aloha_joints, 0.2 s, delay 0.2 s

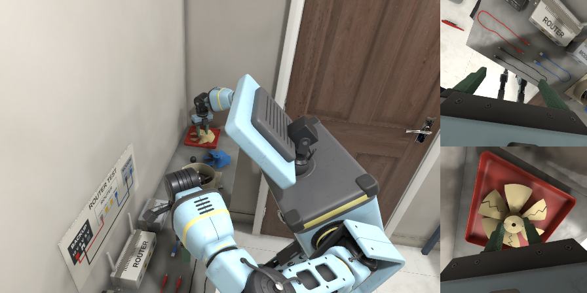R joints 50 99 -49 58 -68 72 -147, 279 -800 41, -2 -1 -100, -96 -29 2, 41. L joints 144 26 -92 99 -67 95 -106, 468 86 264, 0 0 -100, 0 -100 0, 110. Torso joints 373. Base. Camera 504 604 946, -19 -80 -57, -98 20 5
[2.508, 0.451, -1.599, 1.722, -1.171, 1.667, -1.856, 1.00, 0.869, 1.725, -0.855, 1.014, -1.189, 1.249, -2.571, 0.37, 0.373, 0.000, 0.000, 0.000]

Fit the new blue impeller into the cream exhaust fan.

[2.508, 0.452, -1.599, 1.722, -1.171, 1.667, -1.856, 1.00, 0.870, 1.730, -0.853, 1.020, -1.189, 1.252, -2.570, 0.50, 0.373, 0.000, 0.000, 0.000]
